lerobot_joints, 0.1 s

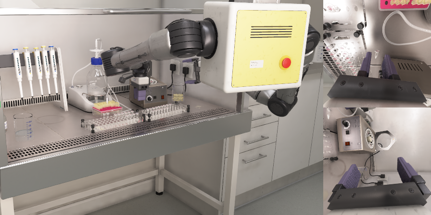R joints 28 20 -30 101 44 -35 80, 618 -71 195, 74 65 -18, 13 12 98, 94. L joints 69 25 -79 68 -108 84 137, 629 173 80, 0 0 -100, 100 9 0, 30. Torso joints 363. Base. Camera -1080 781 550, 89 -37 -28, -38 -92 3
{"right_j1.pos": 27.6, "right_j2.pos": 19.9, "right_j3.pos": -29.9, "right_j4.pos": 101.3, "right_j5.pos": 43.6, "right_j6.pos": -35.0, "right_j7.pos": 79.8, "right_grip.pos": 100, "left_j1.pos": 68.6, "left_j2.pos": 25.4, "left_j3.pos": -79.5, "left_j4.pos": 68.1, "left_j5.pos": -108.2, "left_j6.pos": 83.7, "left_j7.pos": 137.0, "left_grip.pos": 32, "t1.pos": 362.9, "forward.pos": 0.0, "left.pos": 0.0, "turn_left.pos": 0.0}

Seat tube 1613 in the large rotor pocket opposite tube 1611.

{"right_j1.pos": 27.5, "right_j2.pos": 20.0, "right_j3.pos": -29.8, "right_j4.pos": 101.3, "right_j5.pos": 43.7, "right_j6.pos": -35.0, "right_j7.pos": 79.8, "right_grip.pos": 100, "left_j1.pos": 67.7, "left_j2.pos": 24.4, "left_j3.pos": -79.7, "left_j4.pos": 66.1, "left_j5.pos": -108.7, "left_j6.pos": 82.4, "left_j7.pos": 136.8, "left_grip.pos": 28, "t1.pos": 362.9, "forward.pos": 0.0, "left.pos": 0.1, "turn_left.pos": 0.0}
